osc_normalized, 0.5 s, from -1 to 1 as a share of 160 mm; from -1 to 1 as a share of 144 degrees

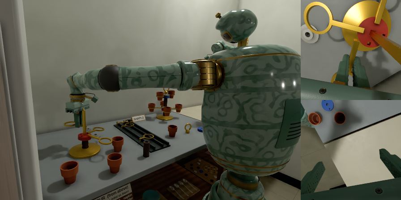R 453 -298 350, 1 0 -100, 100 0 1, 110. L 478 614 116, 1 0 -100, -69 72 -1, 9. Base. Camera -361 701 408, 85 -49 -20, -49 -87 4

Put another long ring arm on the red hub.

[0.000, 0.000, 0.000, 0.000, 0.000, 0.000, -1.00, -0.070, 0.092, -0.013, -0.001, -0.001, 0.000, 1.00, 0.000, 0.000, 0.000]
